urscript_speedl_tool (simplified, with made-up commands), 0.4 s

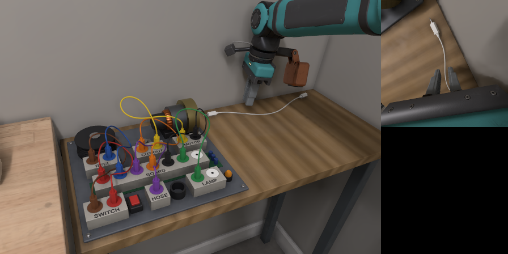R 187 415 749, -10 99 -2, -13 0 99, 19. Camera 461, 3 57 82, 100 -5 0

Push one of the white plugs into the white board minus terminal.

speedl(in_tool([0.003, 0.002, 0.062, 0.00, 0.00, 0.00]), a=5)
rq_move(224)
